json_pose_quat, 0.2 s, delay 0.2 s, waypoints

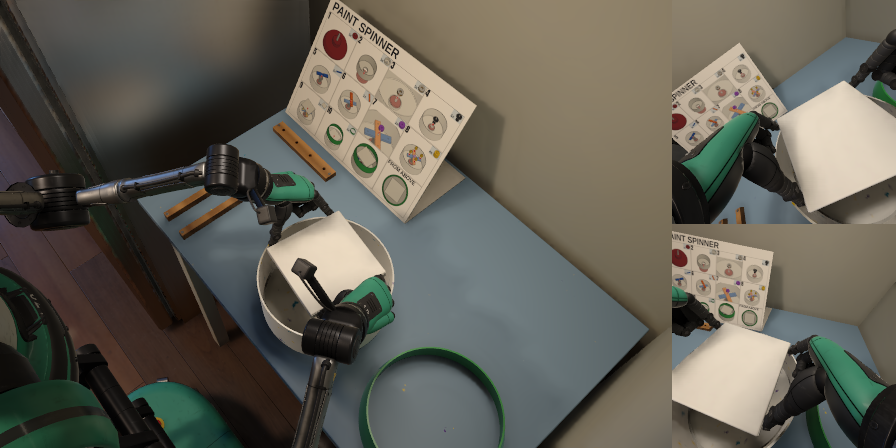R 491 -174 177, 7 46 -89, 99 -14 1, 72, tips 12 -12 123, 14 106 123, 6 43 74, -10 40 66, -19 34 60. L 513 -14 178, -2 -17 -98, -99 14 0, 72, tips 12 12 123, 13 -106 123, 6 -44 74, -10 -41 66, -20 -34 61. Base. Camera 182 -483 1096, 35 40 -85, 76 -65 1
{"right": {"position": [0.491, -0.174, 0.177], "rotation": [0.154, -0.734, -0.636, -0.182], "gripper": 0.072, "thumb": [0.012, -0.012, 0.123], "index": [0.014, 0.106, 0.123], "middle": [0.006, 0.043, 0.074], "ring": [-0.010, 0.040, 0.066], "little": [-0.019, 0.034, 0.060]}, "left": {"position": [0.513, -0.014, 0.178], "rotation": [0.065, 0.655, -0.751, 0.058], "gripper": 0.072, "thumb": [0.012, 0.012, 0.123], "index": [0.013, -0.106, 0.123], "middle": [0.006, -0.044, 0.074], "ring": [-0.010, -0.041, 0.066], "little": [-0.020, -0.034, 0.061]}, "base": [0.000, 0.000, 0.000]}

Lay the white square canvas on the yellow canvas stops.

{"right": {"position": [0.490, -0.171, 0.164], "rotation": [0.154, -0.733, -0.636, -0.183], "gripper": 0.071, "thumb": [0.015, -0.012, 0.123], "index": [0.016, 0.106, 0.124], "middle": [0.006, 0.044, 0.074], "little": [-0.019, 0.035, 0.060]}, "left": {"position": [0.512, -0.016, 0.165], "rotation": [0.064, 0.655, -0.750, 0.061], "thumb": [0.015, 0.012, 0.123], "index": [0.015, -0.106, 0.124], "ring": [-0.010, -0.041, 0.065], "little": [-0.019, -0.034, 0.061]}}
